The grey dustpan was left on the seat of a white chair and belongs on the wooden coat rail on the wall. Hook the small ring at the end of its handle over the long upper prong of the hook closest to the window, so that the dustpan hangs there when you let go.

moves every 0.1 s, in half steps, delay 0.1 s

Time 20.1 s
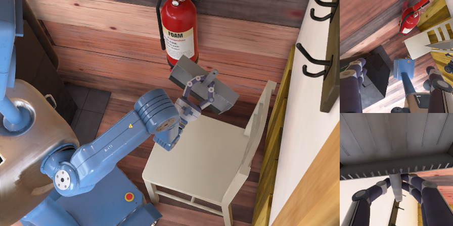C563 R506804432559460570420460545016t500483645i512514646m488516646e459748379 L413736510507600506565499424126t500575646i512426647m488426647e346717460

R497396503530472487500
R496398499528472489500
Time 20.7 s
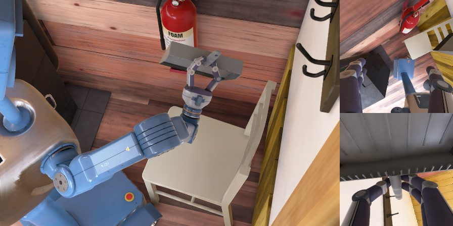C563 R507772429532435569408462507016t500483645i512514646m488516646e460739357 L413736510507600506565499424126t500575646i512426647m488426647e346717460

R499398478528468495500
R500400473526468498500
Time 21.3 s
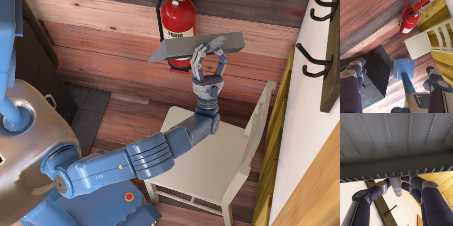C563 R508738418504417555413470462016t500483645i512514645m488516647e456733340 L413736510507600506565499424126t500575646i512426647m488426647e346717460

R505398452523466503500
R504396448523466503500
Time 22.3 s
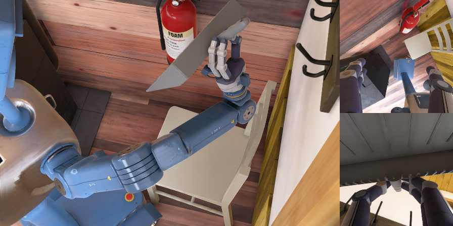C563 R515688387481404519452492412016t500483645i512514645m488517647e449728333 L413736510507600506565500424126t500575646i512426647m488426647e346717460

R521422443517468510500
R524428447515468513500
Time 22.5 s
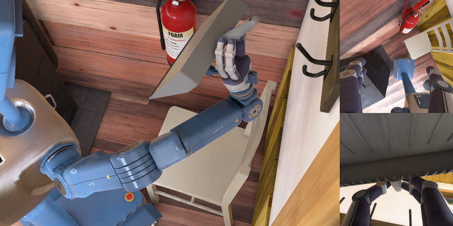C563 R517682381480403514460495408016t500483645i512514645m488517647e449728334 L413736510507600506565500424126t500575646i512426647m488426647e346717460

R522440454513472513500i500479492m500475488
R517454467512478514500
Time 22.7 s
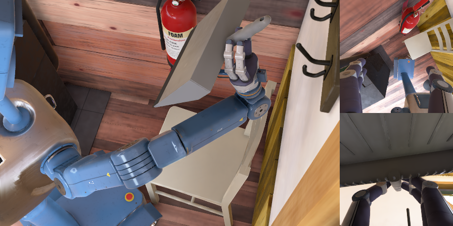C563 R520673374480402506470500405016t500483645i512514645m488517647e449728336 L413736510507600506565500424126t500575646i512426647m488426647e346717460

R512474483507482513500
R511490495503486514500
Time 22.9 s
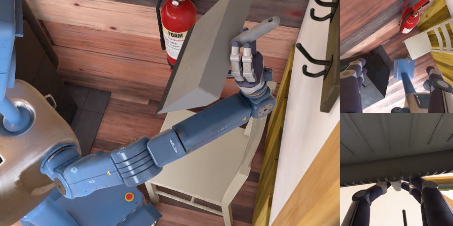C563 R522667369480402501476504403016t500483645i512515646m488517647e449728337 L413736510507600506565500424126t500575646i512426647m488426647e346717460

R506506509
hold
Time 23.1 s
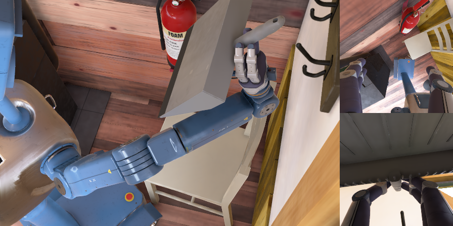C563 R523665367480402499479506402016t500483645i512515646m488517647e450728338 L413736510507600506565500424126t500575646i512426647m488426647e346717460

hold
hold
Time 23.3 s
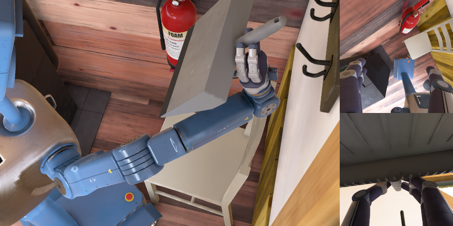C563 R523665367480402499479506402016t500483645i512515646m488517647e450728338 L413736510507600506565500424126t500575646i512426647m488426647e346717460

hold
R498516517
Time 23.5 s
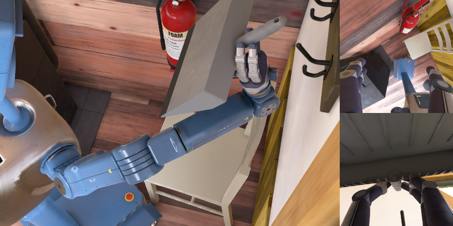C563 R523665367480402499479506402016t500483645i512515646m488517647e450728338 L413736510507600506565500424126t500575646i512426647m488426647e346717460

R498518517497496515500
R496518519i500479492m500474487
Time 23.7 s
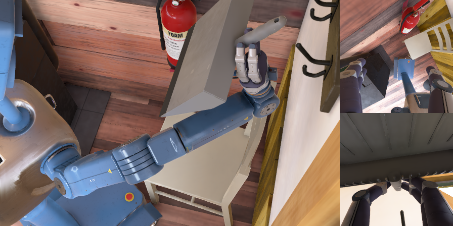C563 R523665367480402499478506403016t500483645i512515646m488517647e450728338 L413736510507600506565500424126t500575646i512426647m488426647e346717460

hold
hold
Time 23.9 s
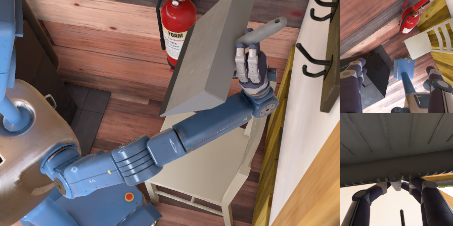C563 R523665367481402499478505403016t500483645i512515646m488517647e449728338 L413736510507600506565500424126t500575646i512426647m488426647e346717460

hold
hold
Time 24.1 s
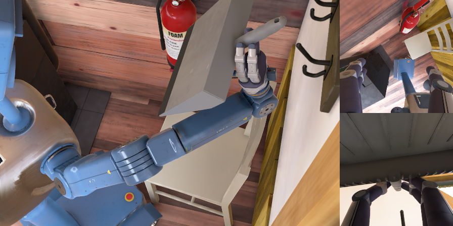C563 R523665367481402499478505403016t500483645i512515646m488517647e449728338 L413736510507600506565500424126t500575646i512426647m488426647e346717460

R498518519499496515500
R498520519502496518500
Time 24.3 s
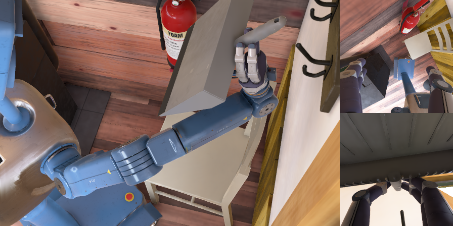C563 R523665367481402499478505403016t500483645i512515646m488517647e449728338 L413736510507600506565500424126t500575646i512426647m488426647e346717460

R499520521503496522500
R497520523504498524500
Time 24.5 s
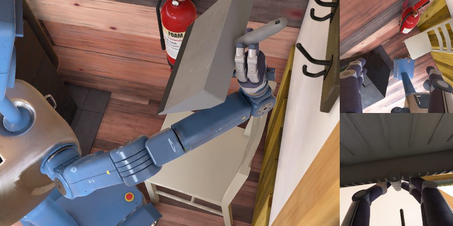C563 R523665367484401497478507403016t500483645i512515646m488517647e448727337 L413736510507600506565500424126t500575646i512426647m488426647e346717460

R497520521504500526500
R498518519506500525500i500480493m500474486
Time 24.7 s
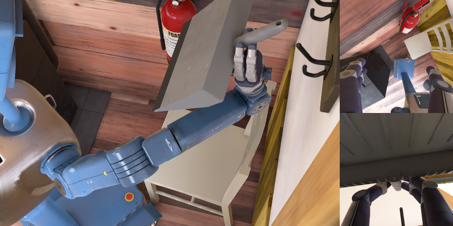C563 R522665367489401494476508403016t500483645i512515646m488517647e447726336 L413736510507600506565500424126t500575646i512426647m488426647e346717460

R497514515508500525500
R497512515508500525500
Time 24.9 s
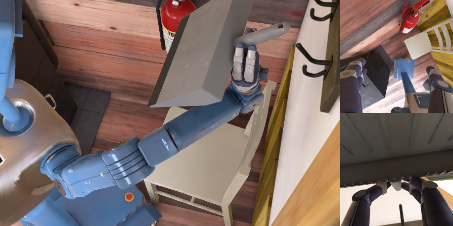C563 R523666368495400492475509404016t500483645i512515646m488517647e445724335 L413736510507600506565500424126t500575646i512426647m488426647e346717460

R495508514508500523500
R495504512510500522500
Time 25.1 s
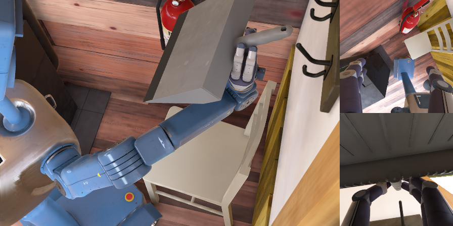C563 R523667368502401488474511404016t500483645i512515646m488517647e443723335 L413736510507600506565500424126t500575646i512426647m488426647e346717460

R494502508509500520500
R493500506508500517500
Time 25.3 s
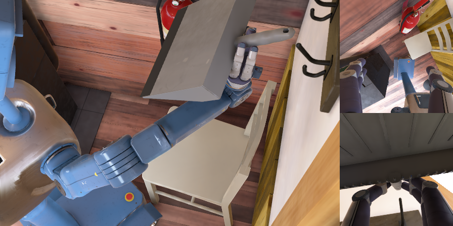C563 R523667368508401485473512405016t500483645i512515646m488517647e441722335 L413736510507600506565500424126t500575646i512426647m488426647e346717460

R495500503506500515500
R495498503505500513500
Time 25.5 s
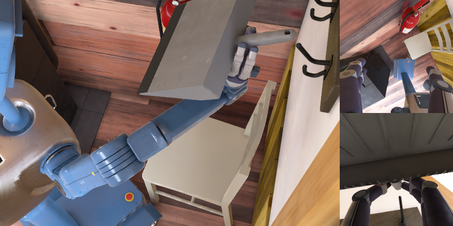C563 R524667369513402483472513405016t500483645i512515646m488517647e439720335 L413736510507600506565500424126t500575646i512426647m488426647e346717460

R492496502504500509500m500472485
R493496504504500507500
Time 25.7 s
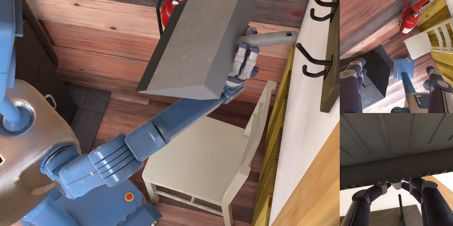C563 R524667368515403482471513405016t500483644i512515646m488517647e438720335 L413736510507600506565500424126t500575646i512426647m488426647e346717460

hold
hold
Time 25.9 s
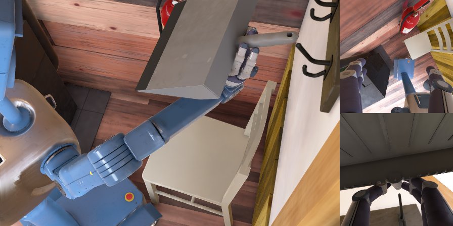C563 R524668368516403481471514405016t500483644i512515646m488517647e438719335 L413736510507600506565500424126t500575646i512426647m488426647e346717460

hold
hold
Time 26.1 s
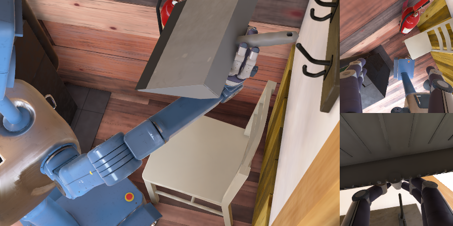C563 R524668369516403481471514405016t500483644i512515646m488517647e438719335 L413736510507600506565500424126t500575646i512426647m488426647e346717460

hold
R490494500
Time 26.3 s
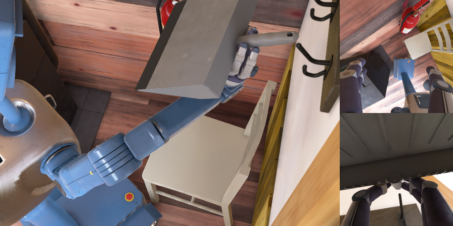C563 R524668369516403481471514405016t500483644i512515646m488517647e438719335 L413736510507600506565500424126t500575646i512426647m488426647e346717460

R489494498
R490494500
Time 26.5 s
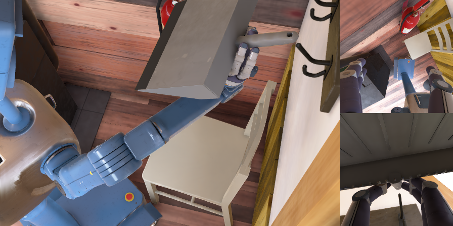C563 R524667368516403481471514405016t500483644i512515646m488517647e437719335 L413736510507600506565500424126t500575646i512426647m488426647e346717460

hold
hold
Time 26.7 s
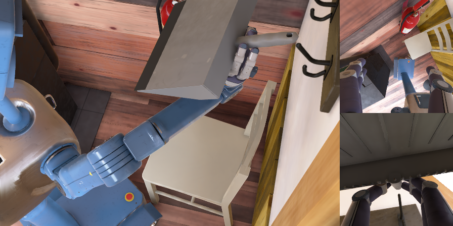C563 R524667368516403481471514405016t500483644i512515646m488517647e437719335 L413736510507600506565500424126t500575646i512426647m488426647e346717460

hold
R493494504505502505500
